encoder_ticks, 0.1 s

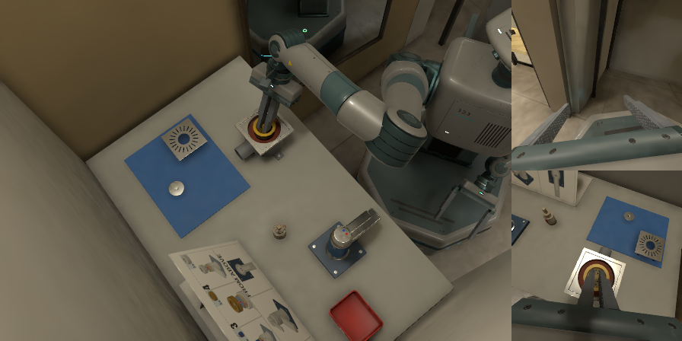R joints 128 -8 75 127 73 89 -107, 358 -540 926, 41 -12 -90, -27 -96 0, 10. L joints -45 24 -38 120 -74 -31 -89, 233 110 350, 84 -21 -50, -11 -97 23, 128. Torso joints 401. Base. Camera 900 -233 2150, -31 -21 -93, -39 92 -7
3507,1953,2906,3496,2875,3059,829,10,1540,2321,1617,3412,1200,1690,1033,128,401,0,0,2048

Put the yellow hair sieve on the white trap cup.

3501,1956,2912,3505,2884,3054,820,7,1540,2321,1617,3412,1200,1690,1033,128,401,0,0,2048
